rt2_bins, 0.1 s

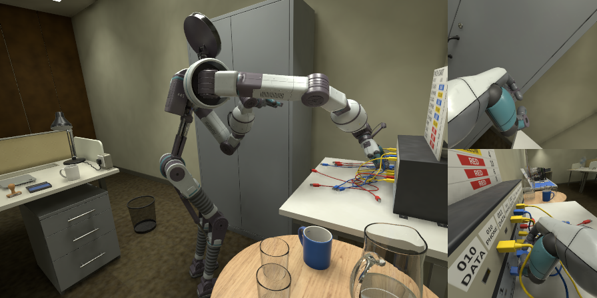R 774 -628 845, 23 -58 -78, -93 -36 -1, 0, tips 21 44 132, 27 73 136, 9 55 78. L 532 -138 1160, 85 -40 -33, -42 -91 0, 7, tips 24 -39 133, 27 -78 135, 9 -54 93. Base. Camera -336 -1245 1251, 38 89 -24, 91 -40 -7

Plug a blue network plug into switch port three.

0 128 128 128 127 128 128 255 128 128 128 128 128 128 128 128 128 128 128 128 128 128 128 241 128 128 128 128 128 128 128 128 128 128 128 128
